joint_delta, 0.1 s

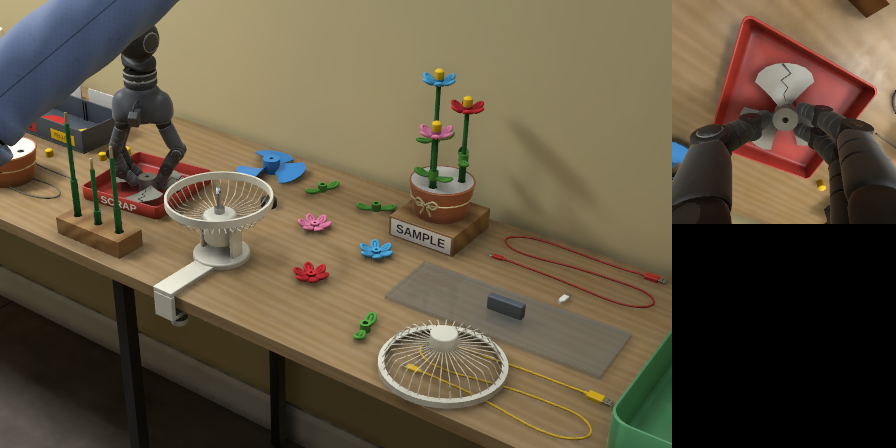R joints -40 136 29 114 -57 22 57, 690 -396 39, 0 0 -100, -1 100 0, 29, tips 0 -27 177, 15 24 178, -15 24 178. Torso joints 454. Base. Camera -1004 -922 903, 87 9 -49, 11 -99 1

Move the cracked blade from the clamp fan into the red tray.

R500500500500500500500510t500496500i500506500m500506500 B500500500
